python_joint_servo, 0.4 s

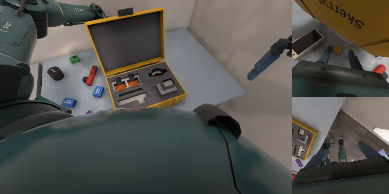R joints 112 50 -92 118 -70 97 -111, 374 -183 273, 0 0 -100, 0 -100 0, 110. L joints 86 47 -119 46 -29 90 -125, 492 345 68, -27 -66 -70, -93 37 1, 52. Torso joints 434. Base. Head 24 59. Camera 91 28 496, 47 21 -86, 41 -91 0
right.servo_j([1.960, 0.872, -1.604, 2.058, -1.226, 1.687, -1.940])
right.gripper.move(0.110)
left.servo_j([1.495, 0.813, -2.081, 0.801, -0.498, 1.569, -2.187])
left.gripper.move(0.052)
torso.move(0.434)
base.move(0.000, 0.000, 0.000)
head.move(0.420, 1.029)

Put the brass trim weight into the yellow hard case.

right.servo_j([1.959, 0.873, -1.604, 2.058, -1.226, 1.686, -1.940])
left.servo_j([1.486, 0.876, -2.077, 0.952, -0.491, 1.396, -2.083])
